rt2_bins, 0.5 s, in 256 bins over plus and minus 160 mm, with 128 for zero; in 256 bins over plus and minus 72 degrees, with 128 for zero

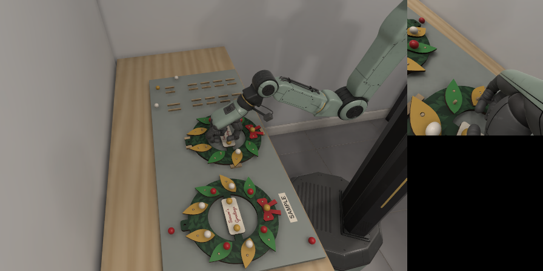R 564 246 903, 6 3 -100, 88 47 7, 12, tips 22 35 127, 23 79 131, 8 52 90, -13 49 79. Base. Camera 410 901 1636, 23 -65 -72, -95 -30 -3

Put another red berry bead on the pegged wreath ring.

0 93 156 149 128 128 128 225 128 128 127 128 128 128 128 128 128 128 128 128 128 128 128
